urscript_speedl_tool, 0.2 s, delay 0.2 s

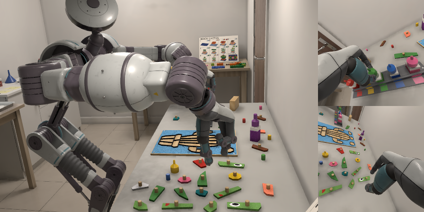R 124 364 732, 0 100 0, 76 0 64, 25, tips 21 26 154, 23 89 155, 9 54 93. L 226 435 1607, 4 100 0, -100 4 2, 10, tips 23 -37 153, 24 -80 154, 9 -55 78. Base. Camera 557, -2 29 96, 100 8 0

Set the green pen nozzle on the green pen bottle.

speedl(in_tool([0.000, 0.000, 0.000, 0.00, 0.00, 0.00]), a=5) # right
rq_move(201) # right
set_thumb([0.000, 0.000, 0.000]) # right
set_index([0.000, 0.000, 0.000]) # right
set_middle([0.000, 0.000, 0.000]) # right
speedl(in_tool([0.000, 0.000, 0.021, -0.03, -0.02, 0.00]), a=5) # left
rq_move(255) # left
set_thumb([0.000, 0.000, 0.000]) # left
set_index([0.000, 0.000, 0.000]) # left
set_middle([0.000, 0.000, 0.000]) # left
set_base([0.000, 0.000, 0.00])
